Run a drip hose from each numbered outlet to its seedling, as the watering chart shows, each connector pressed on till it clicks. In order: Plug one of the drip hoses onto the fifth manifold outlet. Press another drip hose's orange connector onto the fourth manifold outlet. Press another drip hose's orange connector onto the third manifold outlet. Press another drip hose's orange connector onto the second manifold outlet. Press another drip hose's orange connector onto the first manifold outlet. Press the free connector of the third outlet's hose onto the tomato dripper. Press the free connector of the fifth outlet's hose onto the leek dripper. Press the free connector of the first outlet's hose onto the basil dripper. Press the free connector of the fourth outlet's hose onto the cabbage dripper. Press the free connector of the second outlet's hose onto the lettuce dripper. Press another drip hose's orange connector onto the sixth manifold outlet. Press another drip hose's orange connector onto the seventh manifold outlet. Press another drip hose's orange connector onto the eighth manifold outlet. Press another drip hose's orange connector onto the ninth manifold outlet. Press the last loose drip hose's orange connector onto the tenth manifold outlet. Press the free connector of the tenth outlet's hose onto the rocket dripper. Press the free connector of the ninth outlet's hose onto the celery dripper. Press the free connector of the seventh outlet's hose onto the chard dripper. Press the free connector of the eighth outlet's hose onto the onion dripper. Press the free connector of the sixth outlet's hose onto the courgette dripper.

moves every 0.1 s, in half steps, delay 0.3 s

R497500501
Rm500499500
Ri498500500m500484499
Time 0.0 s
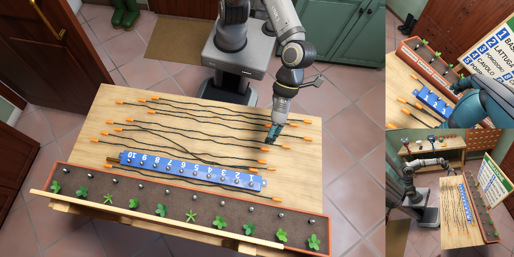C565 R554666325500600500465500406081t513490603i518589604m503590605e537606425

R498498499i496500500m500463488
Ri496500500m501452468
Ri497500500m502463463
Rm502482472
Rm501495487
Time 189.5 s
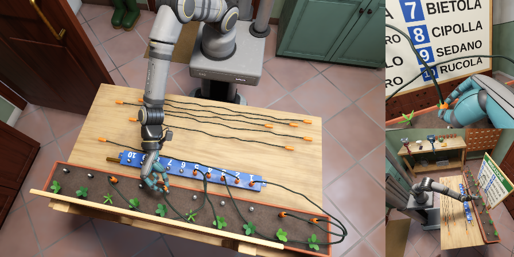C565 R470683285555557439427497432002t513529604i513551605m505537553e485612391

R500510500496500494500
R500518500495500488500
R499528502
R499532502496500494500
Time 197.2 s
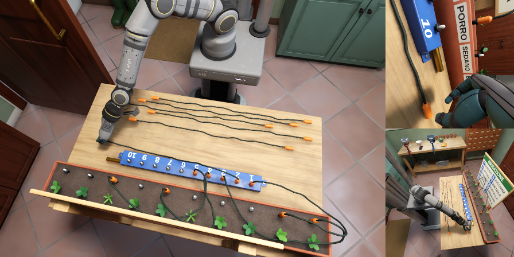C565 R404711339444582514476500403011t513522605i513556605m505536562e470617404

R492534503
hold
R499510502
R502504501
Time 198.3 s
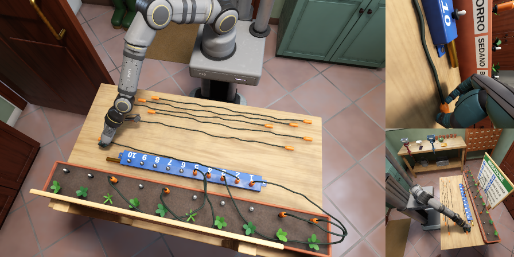C565 R402721340445582516472500404010t512523605i513556606m505536562e467625401

Rt501502500i501492500
R503498499t501508498i502490497
R502474501t502515494i503483493m500500498
R504446500499500497500t503523490i505477489m500500497
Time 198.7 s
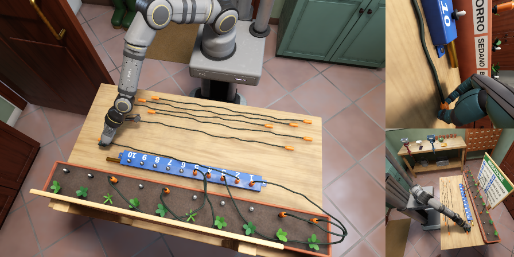C565 R402721339445582516472500404003t512529605i513553607m505536562e467625401

R517426502493504487500t502516494i503485494
R533428506483510476500t501510497i501491497m500500497
R546438508477514466500i502491497m500500497
R552450509474514462500t501512496i501488496
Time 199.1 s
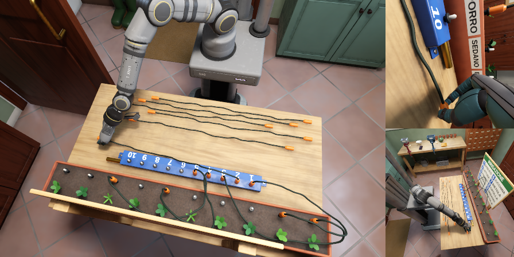C565 R403715339446582515472500404001t512530605i513550606m505536560e468622402

R553458507474514462500t502514495i503485495m500500497
R554464505474514462500t503516494i503483493
R553466502475514460500t503518493i503481492m500500497
R554466501474514459500t503519492i503479491
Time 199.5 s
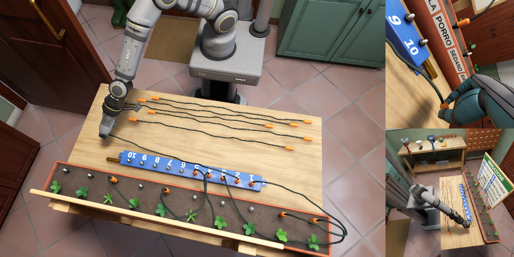C565 R411705341463593507464493407001t512530605i513551606m506536557e473612406

R553468498474514459500t503521491m500501498
R555470494473514461500t503519492i504481492e505484539
R555472490474514462500t503520491i504479491e503488538
R556474488474514462500t503514495i502485494m500501499
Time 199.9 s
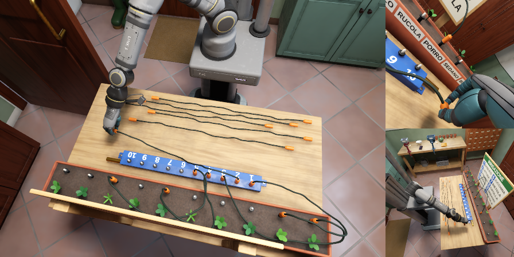C565 R421699341486599495454489412001t512530604i513551606m506536554e476606412

R555476485475514460500t504507498i496490496
R554476483474514459500t507507498
R555476481474514459500
R556478479473514461500i501490497
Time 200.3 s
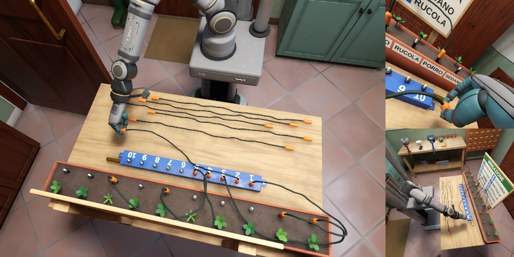C565 R431695339507598480444487418001t509531604i515551606m506538553e477604419

R556480479473514461500e474520552
R556480479473514461500t500510497
R557480480473514461500t500511496i502489496
R563478478473514461500t500513495i502487495e471534548
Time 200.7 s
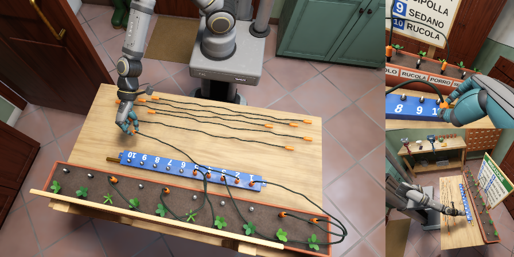C565 R442690335527589463434489425003t514529604i513551605m506538552e476604425

R572476474473514461500t501515494i502485494e503496504
R583474466474516462500t501513496i502487496e534460459
R598472458480516469500t501509497i501490497
R610470453485516477500
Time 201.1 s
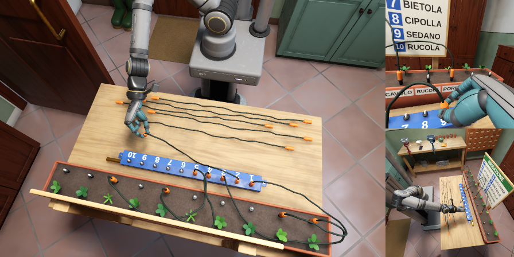C565 R452686331542574447426494433002t513530604i513551605m506538552e470610435

R619470448489512486500
R622472446495510493500
R624472442498510499500
R625472440500510500500
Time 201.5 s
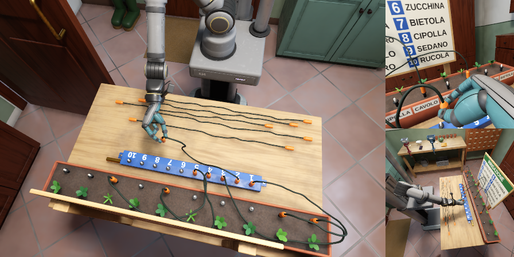C565 R470681323548559436420500440002t513530604i513551606m506538552e478602426

R622474432500512500500
R617476425498512499500
R611478415498514499500
R603484409501516498500t502510497i502489496
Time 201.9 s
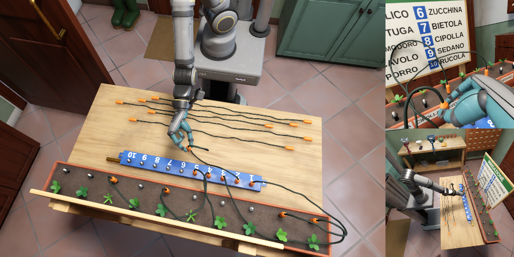C565 R491676313546558432417500444002t513530604i513551606m506538552e494595415

R591490401500516500500t502512496i503486495
R573500396500516500500t502514495i503484494
R538514396499516502500t502517494i503483493
R505528402501514503500t502519493i502481492
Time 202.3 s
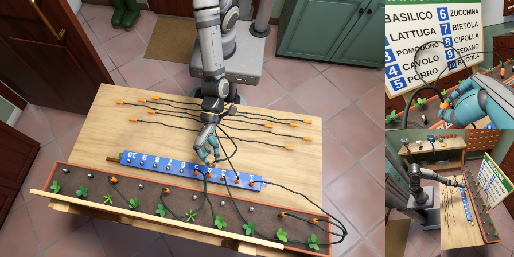C565 R510673298540557428413500451002t513530604i513551605m506538552e503595404

R486546421498512504500t503520492i503479491
R483558446e484562440
R486546470
R490526488
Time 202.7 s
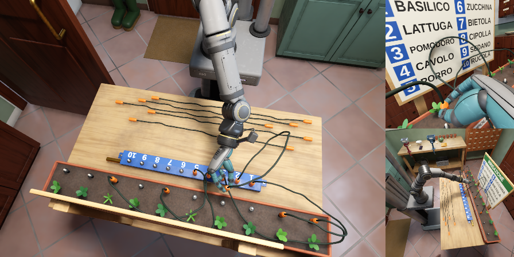C565 R516675281533558425409499459002t512530604i513551605m506538552e506603390

Rt503517493i503483493
Rt503511496i502489496
Rt503509497i502491497
hold
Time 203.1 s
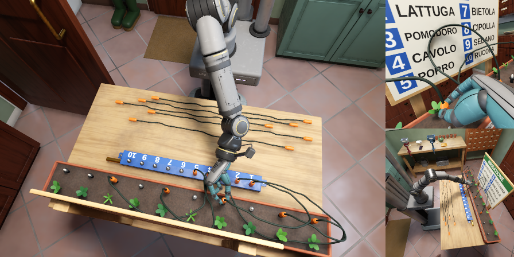C565 R514683275531557424408497461002t512530604i513551605m506538552e504611382

hold
R497498501i501490497
hold
R496498500
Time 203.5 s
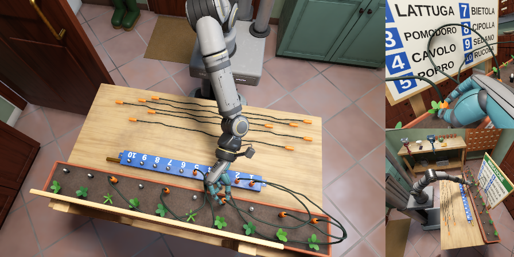C565 R514683276531557424408497461002t513530604i514551605m506538552e504611382

R497498501
hold
hold
hold
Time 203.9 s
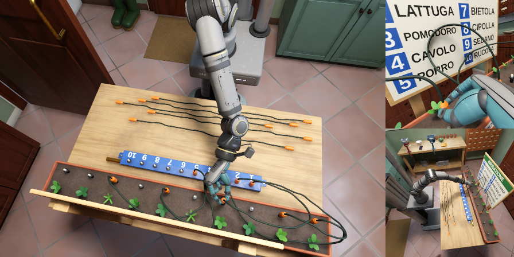C565 R514683276531557424408497461002t513530604i513552606m506538552e504611382

Rt501508498
hold
hold
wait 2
Rt500510497
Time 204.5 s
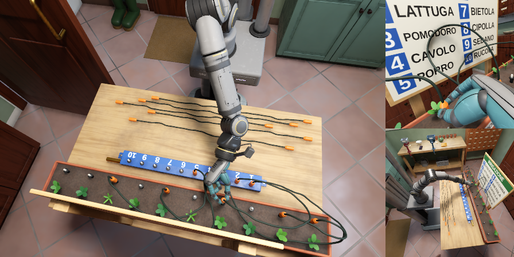C565 R514682276531557424408497461003t513529604i513551605m506538552e504611382

R499502502
R502514501495502502500
R504526502491502504500
R504534502
R502536501
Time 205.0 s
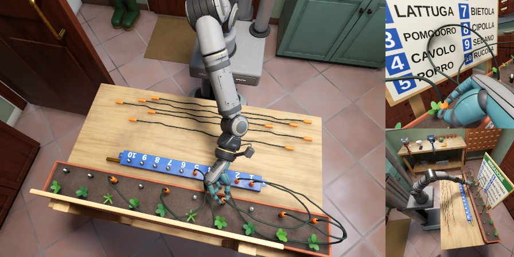C565 R514682276531557424408497461003t513530604i513551605m506538552e504611382

R499530502
R500524500
hold
hold
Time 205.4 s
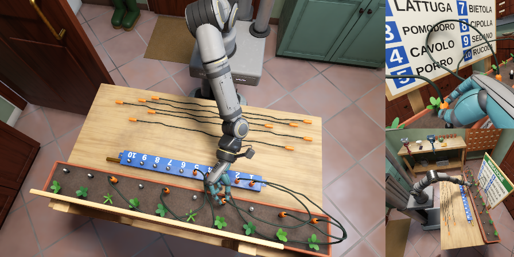C565 R515688276529555421408494462002t512530604i513551605m506538552e503614379

Rt501512496i502487496
Rt501514495i502485495
Rt501516494i503483494
R499506502499500502500t502522491i504477490m500500501
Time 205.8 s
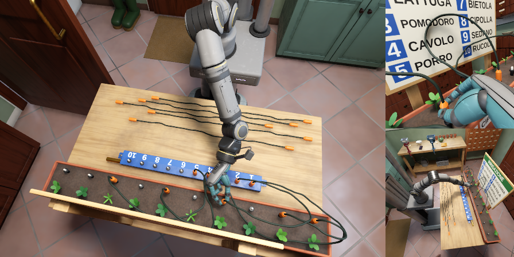C565 R515690276529554421408494462002t513530604i513551605m506538552e503616378

R501514503496500507500t503530484i506469483
R501524503495500513500t504531483i506469482
R503532504494500515500i505469482
R503538504495500513500
